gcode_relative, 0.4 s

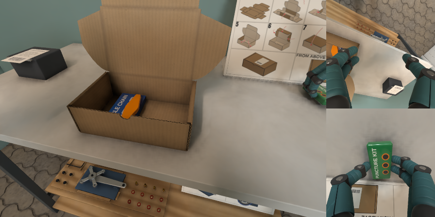R 497 -509 811, 13 -4 -99, 22 98 0, 40, tips 0 -29 145, 12 28 147, -12 28 147. L 399 242 965, 13 1 -99, 0 100 1, 92, tips 0 55 146, 12 -54 147, -12 -54 147. Base. Head -8 39. Camera 193 -12 1046, 77 -11 -63, -14 -99 0

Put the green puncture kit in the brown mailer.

T1 G91 G1 X-0.1 Y-0.3 Z12.9 A0.0 B0.0 C0.0 S25.4
T2 G91 G1 X0.0 Y0.0 Z0.0 A0.0 B0.0 C0.0 S92.7
